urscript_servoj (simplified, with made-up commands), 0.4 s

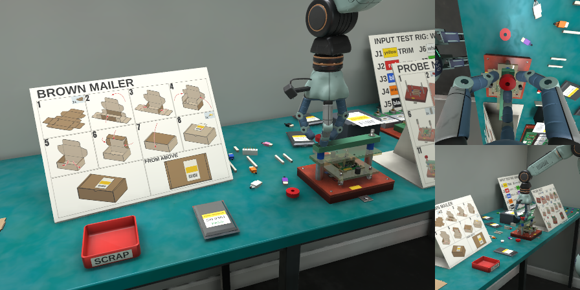R joints -11 3 114 -3 53 37, 379 74 133, 0 0 -100, 91 -42 0, 35, tips 0 -25 146, 22 13 146, -22 13 146. Torso joints 163. Base. Camera -232 486 424, 89 -24 -39, -28 -96 -5
servoj([-0.1952, 0.0493, 1.9817, -0.0483, 0.9229, 0.6493])
rq_move(193)
set_thumb([0.000, -0.025, 0.146])
set_index([0.022, 0.013, 0.146])
set_middle([-0.022, 0.013, 0.146])
set_torso([0.163])
set_base([0.000, 0.000, 0.0000])

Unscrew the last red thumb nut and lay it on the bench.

servoj([-0.1953, 0.0490, 1.9820, -0.0486, 0.9228, 0.5673])
rq_move(212)
set_thumb([0.000, -0.019, 0.146])
set_index([0.018, 0.010, 0.146])
set_middle([-0.017, 0.010, 0.146])
